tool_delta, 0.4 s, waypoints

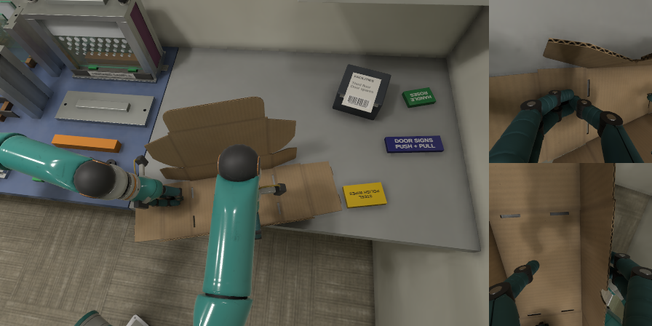R -46 680 185, 0 100 -8, 13 -8 -99, 94, tips 0 -56 146, 12 55 147, -12 55 147. L -239 709 236, 39 91 12, 92 -40 4, 0, tips 0 6 146, 12 -3 145, -12 -1 144. Base. Camera 1505, -8 90 42, 100 8 0

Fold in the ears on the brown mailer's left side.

R500492509496501500499t500500500i500499500m500501500 L499498507501500501501t500496498i500498502m500498502 B500500500
